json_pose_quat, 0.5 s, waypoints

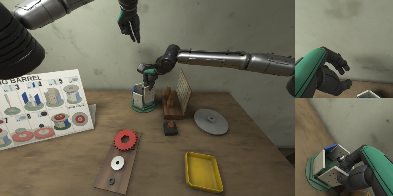R 585 -10 170, 5 2 -100, 87 49 6, 1, tips 16 37 124, 24 53 126, 7 53 125, -10 43 56, -22 41 51. L 694 48 368, 14 -21 -97, -89 -46 -3, 18, tips 15 -30 125, 24 -63 125, 6 -63 126, -10 -41 66, -21 -39 59. Base. Head 0 36. Camera 125 -1 496, 76 0 -66, 0 -100 0
{"right": {"position": [0.585, -0.010, 0.170], "rotation": [0.016, 0.504, 0.863, 0.023], "gripper": 0.001, "thumb": [0.016, 0.037, 0.124], "index": [0.024, 0.053, 0.126], "middle": [0.007, 0.053, 0.125], "ring": [-0.010, 0.043, 0.056], "little": [-0.022, 0.041, 0.051]}, "left": {"position": [0.694, 0.048, 0.368], "rotation": [0.054, 0.846, -0.518, 0.116], "gripper": 0.018, "thumb": [0.015, -0.030, 0.125], "index": [0.024, -0.063, 0.125], "middle": [0.006, -0.063, 0.126], "ring": [-0.010, -0.041, 0.066], "little": [-0.021, -0.039, 0.059]}, "base": [0.000, 0.000, 0.000], "head": [-0.001, 0.628]}

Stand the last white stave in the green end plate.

{"right": {"position": [0.587, -0.009, 0.137], "rotation": [0.018, 0.504, 0.863, 0.025], "gripper": 0.000, "thumb": [0.017, 0.050, 0.120], "index": [0.022, 0.047, 0.122], "middle": [0.006, 0.047, 0.122], "little": [-0.021, 0.041, 0.051]}, "left": {"position": [0.694, 0.049, 0.368], "index": [0.024, -0.062, 0.125]}}
